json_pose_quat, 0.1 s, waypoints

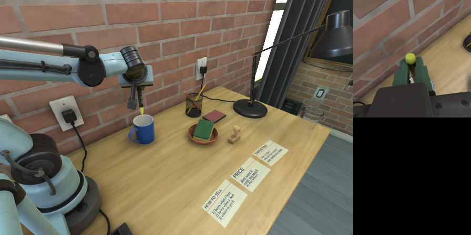R 325 131 1128, 39 66 -64, 86 -51 0, 14. Camera 58 -374 1384, 54 61 -58, 75 -66 0
{"arm": {"position": [0.325, 0.131, 1.128], "rotation": [0.211, -0.787, -0.450, -0.366], "gripper": 0.014}}

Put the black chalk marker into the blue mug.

{"arm": {"position": [0.325, 0.131, 1.113], "rotation": [0.209, -0.788, -0.450, -0.364], "gripper": 0.000}}
